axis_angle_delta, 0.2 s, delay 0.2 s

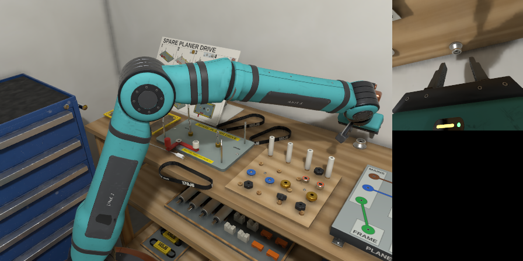R 688 -643 79, 65 -15 -75, 22 98 0, 54. Camera -297 -589 612, 75 42 -51, 46 -89 -5

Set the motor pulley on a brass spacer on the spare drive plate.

position: 1.4 -0.4 -3.1; rotation: -0.72 -0.69 -0.08 0.3
